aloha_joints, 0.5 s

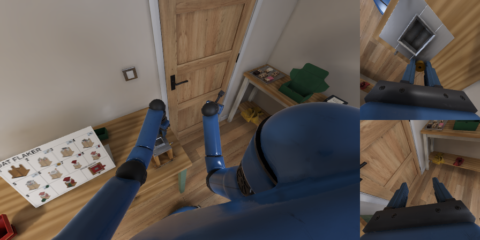R joints 26 9 110 -27 -70 -151, 528 -539 246, 44 -69 -57, -84 -54 0, 64. L joints -39 47 51 0 -98 -20, 554 -164 169, 0 0 -100, 85 52 0, 26. Torso joints 803. Base. Camera 96 -36 864, 55 -30 -78, -48 -88 0
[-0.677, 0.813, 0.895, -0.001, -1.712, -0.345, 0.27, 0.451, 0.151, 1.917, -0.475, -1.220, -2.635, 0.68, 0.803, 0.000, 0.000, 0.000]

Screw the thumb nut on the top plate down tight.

[-0.678, 0.820, 0.883, -0.005, -1.705, -1.452, 0.19, 0.451, 0.153, 1.914, -0.475, -1.219, -2.634, 0.68, 0.803, 0.000, 0.000, 0.000]
